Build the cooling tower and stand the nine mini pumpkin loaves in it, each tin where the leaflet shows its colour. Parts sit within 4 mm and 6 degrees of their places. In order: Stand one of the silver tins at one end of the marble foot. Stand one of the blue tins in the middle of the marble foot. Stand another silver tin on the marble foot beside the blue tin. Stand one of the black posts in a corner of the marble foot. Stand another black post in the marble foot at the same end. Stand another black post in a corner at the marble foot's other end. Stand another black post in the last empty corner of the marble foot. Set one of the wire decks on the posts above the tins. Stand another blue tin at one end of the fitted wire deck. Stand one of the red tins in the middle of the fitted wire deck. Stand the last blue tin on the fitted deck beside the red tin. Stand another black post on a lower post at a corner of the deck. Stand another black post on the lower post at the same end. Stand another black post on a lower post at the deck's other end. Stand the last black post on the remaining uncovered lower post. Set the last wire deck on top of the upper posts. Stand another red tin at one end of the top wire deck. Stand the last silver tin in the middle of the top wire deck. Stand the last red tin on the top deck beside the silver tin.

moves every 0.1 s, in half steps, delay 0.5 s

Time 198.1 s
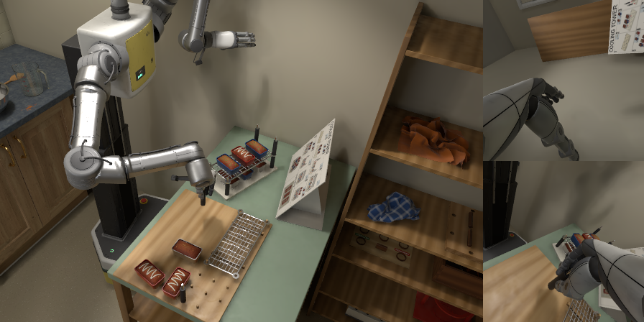C541 R481768514500600499511500599010t516537634i526563635m506564635r489558631e399704467 L510683645554537576416535542104t509510633i525388635m506387635r489387631e473590637

R505484605502468499500t501519493
R504484603502468499500t500519493
R503486592500472500500t500519493
R503488576500478500500t500519493
R500490555500484500500t500519493
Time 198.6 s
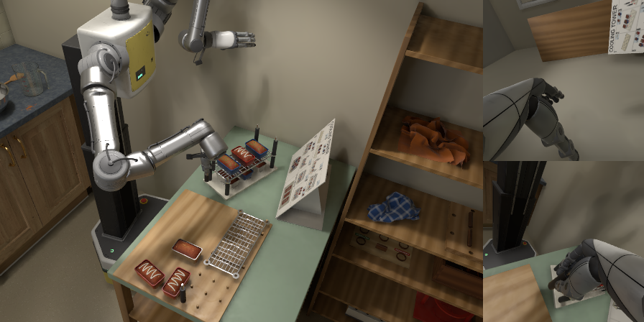C541 R483765540500600499483501598010t516537634i525563635m506564635r489558631e413710473 L510683645554537576416535542104t509510633i525388635m506387635r489387631e473590637

R499492535503488501500t500519493
R498496522t500519493
R498498513500498500500t500519493
Rt500519493
Rt500519493
